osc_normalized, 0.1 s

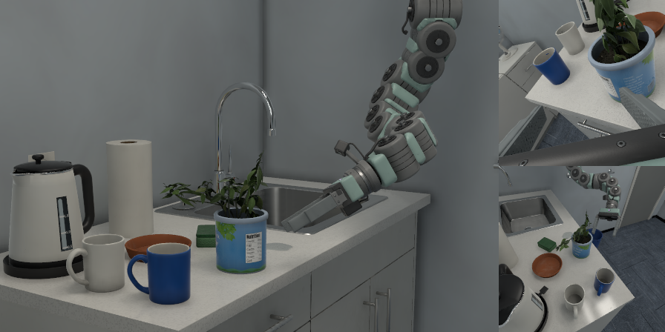R 609 49 1021, 78 -39 -50, -55 -80 -25, 110. Base. Camera 1518 1063 1360, -61 -77 -16, -78 62 0

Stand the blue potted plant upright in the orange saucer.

[-0.071, -0.116, 0.000, -0.084, 0.018, 0.062, -1.00, 0.000, 0.000, 0.000]
